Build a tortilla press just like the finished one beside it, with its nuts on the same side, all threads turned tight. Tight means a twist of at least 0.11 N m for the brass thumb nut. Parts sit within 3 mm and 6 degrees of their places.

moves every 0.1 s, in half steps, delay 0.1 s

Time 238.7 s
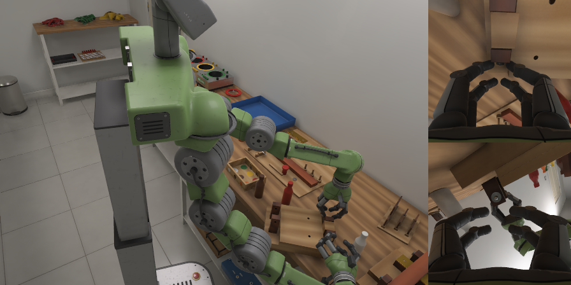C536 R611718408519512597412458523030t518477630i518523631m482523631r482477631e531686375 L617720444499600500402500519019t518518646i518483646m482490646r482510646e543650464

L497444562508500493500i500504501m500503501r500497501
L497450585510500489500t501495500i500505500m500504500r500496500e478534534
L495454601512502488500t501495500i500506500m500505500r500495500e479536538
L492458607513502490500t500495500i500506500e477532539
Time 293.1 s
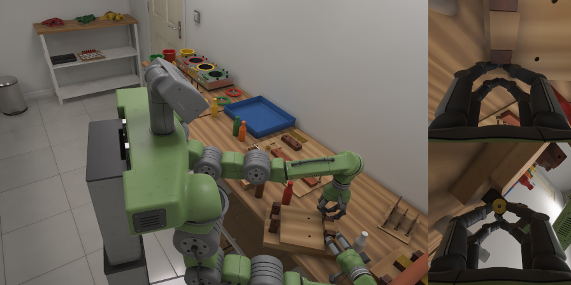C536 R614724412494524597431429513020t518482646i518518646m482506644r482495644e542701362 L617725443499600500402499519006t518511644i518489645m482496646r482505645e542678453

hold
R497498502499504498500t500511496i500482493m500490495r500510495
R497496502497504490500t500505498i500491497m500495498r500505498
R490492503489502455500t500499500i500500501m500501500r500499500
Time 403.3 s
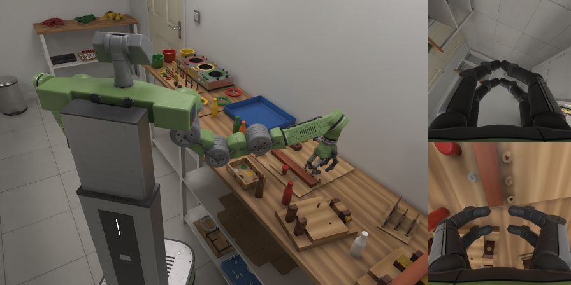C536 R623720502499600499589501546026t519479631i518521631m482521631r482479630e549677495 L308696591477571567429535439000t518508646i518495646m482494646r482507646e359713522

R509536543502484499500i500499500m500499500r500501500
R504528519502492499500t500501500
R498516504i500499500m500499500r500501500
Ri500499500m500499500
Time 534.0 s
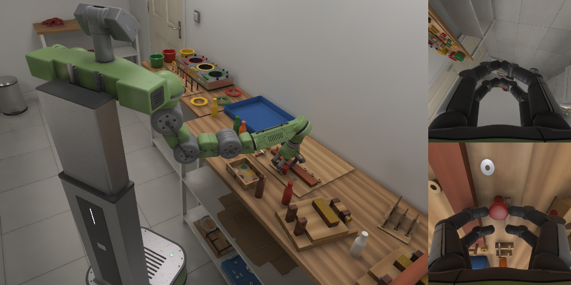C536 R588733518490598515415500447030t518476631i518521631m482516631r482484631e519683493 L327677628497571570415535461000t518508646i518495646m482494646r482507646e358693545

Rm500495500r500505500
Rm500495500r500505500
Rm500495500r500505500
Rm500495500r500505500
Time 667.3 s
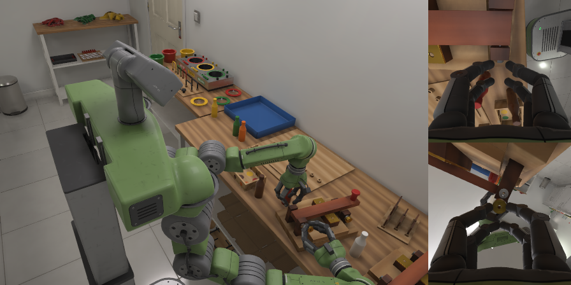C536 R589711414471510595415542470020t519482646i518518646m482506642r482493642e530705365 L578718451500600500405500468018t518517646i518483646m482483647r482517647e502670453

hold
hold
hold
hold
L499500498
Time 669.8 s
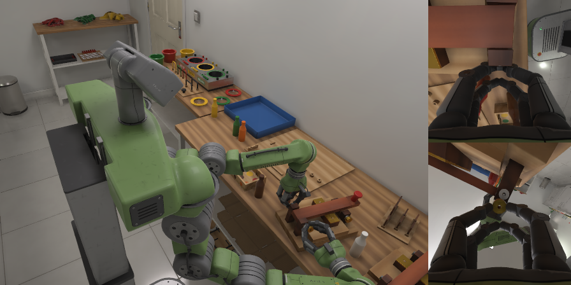C536 R589711414471510595415542470020t519482646i518518646m482506642r482493642e530705365 L579720450499600500405500468000t519504643i518498642m482496645r482504645e503671452

R496514498508504502500 Lt500508504i500498504m500500502r500500501
R495520499512504504500
R495522499512504504500 L496494500t500500501i500503500m500509497r500490496
R497516502508504502500 Lt500478487i500529479m500534476r500465476
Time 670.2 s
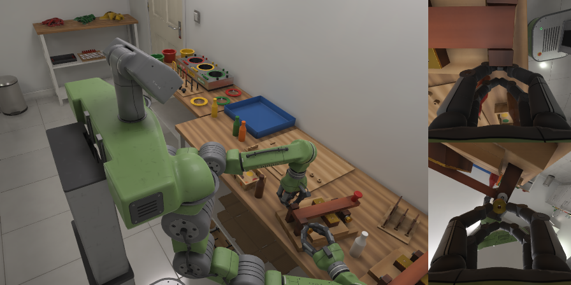C536 R589715414473503596413542474020t519482646i518518646m482506642r482493642e529706364 L579719450500600500405500468000t519511646i518495646m482493647r482506647e503670452

R496508505 Lt500463472i500545455m500549452r500450451
R494502506 Lt500463469i500547448m500551443r500448442
R495498503500500500500 Lt500464470m500551444r500448442
Li500546451
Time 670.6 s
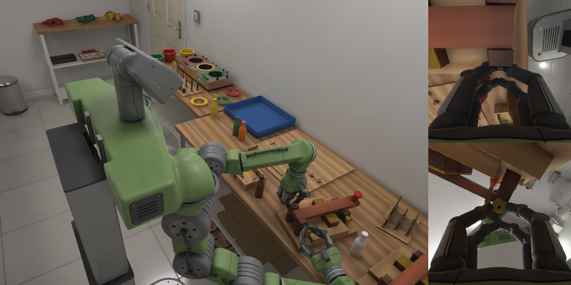C536 R589717415474500597412542477020t519482646i518518646m482506642r482493642e529707365 L579720450500600500405500468000t518505644i518499643m482496645r482504646e502670452

Lm500551445r500448443
hold
Li500546450
hold
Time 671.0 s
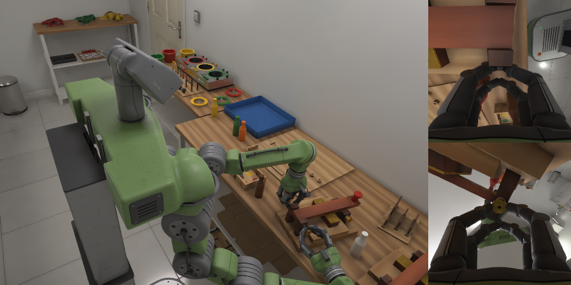C536 R589717414474500597412542477020t519482646i518518646m482506642r482493642e529707365 L579720450499600501405500468000t518504643i518499643m482496645r482504646e502670452

hold
hold
hold
R496496500
hold
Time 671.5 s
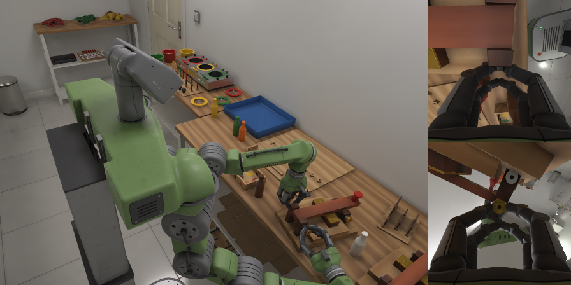C536 R589716414474500597412542477020t519482646i518518646m482506642r482493642e528707365 L579720450500600501405500468000t518504643i518499643m482496645r482504646e502670452

hold
R496498500
hold
Lt500473481i500536468m500542464r500458462
Lt500494497i500510494m500515492r500486491
Lt500508503i500491503m500494501r500507501
Lt500509503i500489503m500492501r500508501
Lt500506502
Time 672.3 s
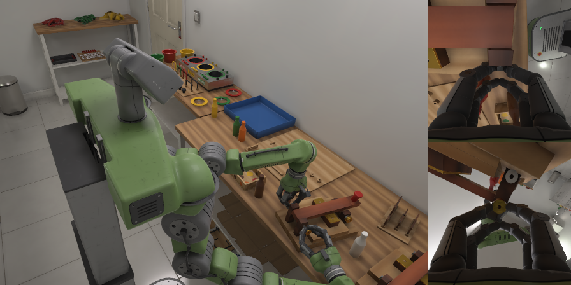C536 R589716414474500597412542477020t519482646i518518646m482506642r482493642e528707365 L579719450500600501405500468000t518509645i518495645m482493646r482507646e502670452

hold
Lt500501500i500496500m500496500r500504500
L497500502t500506500i500492500m500493500r500507500
L495498503t500507500i500491499
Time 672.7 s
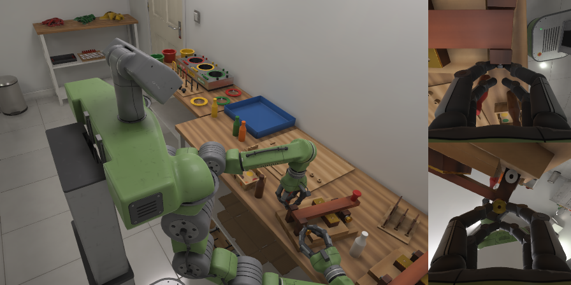C536 R589716414474500597412542477020t519482646i518518646m482506642r482493642e528707365 L579719450500600500405500468012t518514647i518486647m482487646r482513647e502670452

L496496505t500506500i500494500
Lt500501500i500499500
L497498502
hold
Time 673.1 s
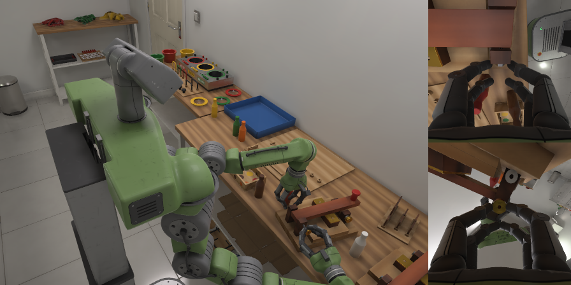C536 R589716414474500597412542477020t519482646i518518646m482506642r482493642e528707365 L579719451500600500405500468023t518519647i518481647m482481646r482519647e502670453

hold
hold
Rt500510497i501483493
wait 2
R504492484494500501500 L494484506
R513486467484500500500 L492470510502500499500
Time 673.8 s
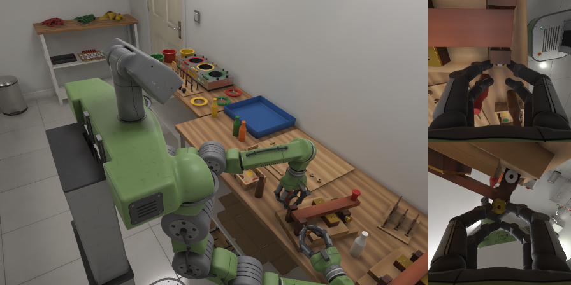C536 R589717414474501597412541476020t519481647i518517645m482506642r482493642e529706364 L579719451500600500405500468023t518519647i518481647m482481646r482519647e502669453

R518484468467500499500i501484494 L488464514503500493500
R518490480448502498500 L483468519503500486500
R519492489436504498500 L480474526507500477500
R518496494434506499500 L475480529509500472500
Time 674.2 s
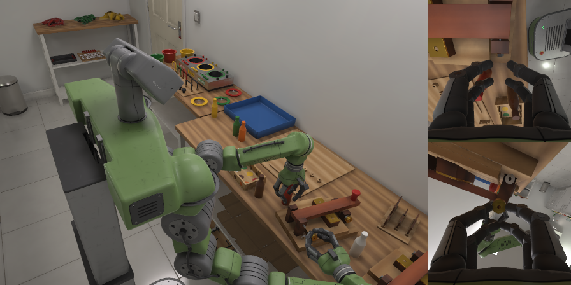C536 R593715408475528593412533466020t519481647i518517645m482506642r482493642e533700363 L577712454507600503406508468023t518519647i518481647m482481646r482519647e496672454

R517498497436508498500 L472482531510500471500
R517500497438510497500 L472482531512500470500
R517504497439510495500t500512495i501485494 L474482530512500470500
R516508500438512493500 L475484529509502469500
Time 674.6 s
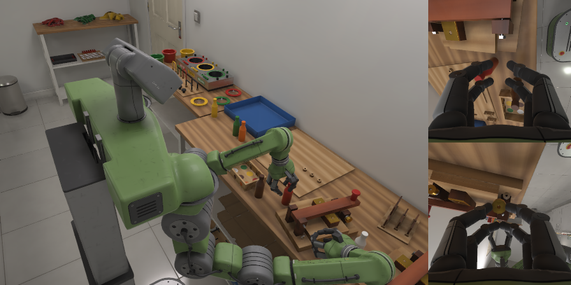C536 R598717407481568571410517460020t519481647i518517645m482506642r482493642e535693368 L572708461530595510410531470023t518519647i518481647m482481646r482519647e482684454

R514510501438512493500 L479484527509500472500
R514512503438514493500 L481486523507500477500
R514518503438516490500i501484494 L487492513506500487500
R515528502439516487500
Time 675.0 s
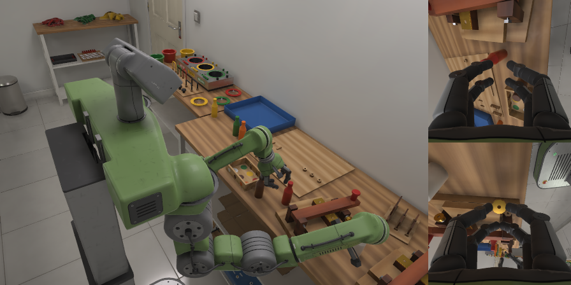C536 R602720406490593535407503464020t519482646i518518645m482506642r482493642e536688377 L569705466547587515418550473023t518519647i518481647m482481646r482519647e473692455

R515540502441514486500i501484494
R514548503448514487500i501484494
R507546503464510491500i501484494
R501538502483504494500i501484494
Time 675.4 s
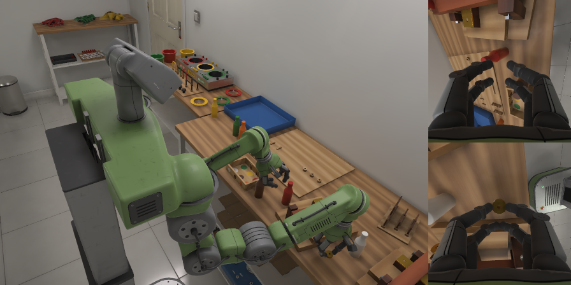C536 R606730405500600497403499474020t519482646i518518645m482506642r482493642e536695386 L569705466548586517418550473023t518519647i518481647m482481646r482519647e473692455

R497534499i501484494
R496530500499500498500i501484494
R496522500i501484494
R498514501i501484494
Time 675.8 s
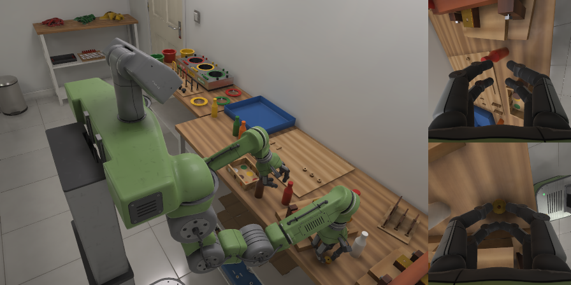C536 R606737405502600492403500475020t519482646i518518645m482506642r482493642e535700387 L569705466548586517418550473023t518519647i518481647m482481646r482519647e473692455

Ri501484494
Ri501484494
Ri501484494
Ri501484494
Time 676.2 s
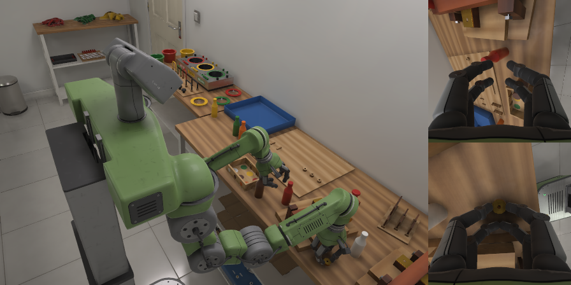C536 R606738405502600492403500475020t519482646i518518645m482506642r482493642e535701387 L569705466547586517418550473023t518519647i518481647m482481646r482519647e473692455

Ri501485494
Ri501485495
Rt500509497i501488496m500498499
Rt500503499i500496499m500499500r500501500
Rt500499500i500500499m500501500r500499500
Rt500499500i500501500
